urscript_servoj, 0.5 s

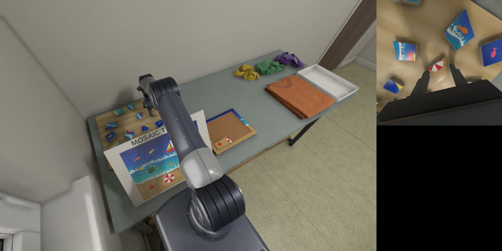R joints 3 82 31 0 67 -45, 714 -29 828, 0 0 -100, 67 -74 0, 53. Torso joints 572. Base. Head -29 53. Camera 7 117 1590, 53 -29 -80, -48 -88 0
servoj([0.0460, 1.4239, 0.5461, 0.0014, 1.1730, -0.7806])
rq_move(131)
set_torso([0.572])
set_base([0.000, 0.000, 0.0000])
set_head([-0.5035, 0.9208])

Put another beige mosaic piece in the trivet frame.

servoj([0.0461, 1.4170, 0.5455, 0.0008, 1.1821, -0.7805])
rq_move(169)
set_base([0.000, 0.000, -0.0003])
